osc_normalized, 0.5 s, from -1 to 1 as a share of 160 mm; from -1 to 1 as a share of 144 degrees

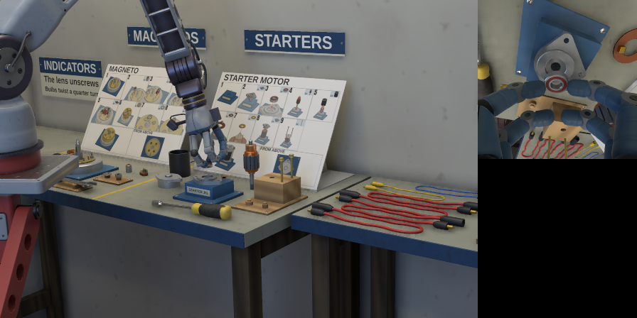R 627 -351 87, -4 -28 -96, 99 -16 0, 22, tips 18 -19 131, 18 18 131, -18 11 128, -18 -12 128. Base. Camera -1269 -725 573, 96 16 -24, 15 -99 -4

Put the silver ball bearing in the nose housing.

[-0.005, 0.000, -0.101, -0.002, -0.003, 0.003, 0.89, 0.000, 0.000, 0.000, 0.000, 0.000, 0.000, 0.000, 0.000, 0.000, 0.000, 0.000, 0.000, 0.000, 0.000, 0.000]
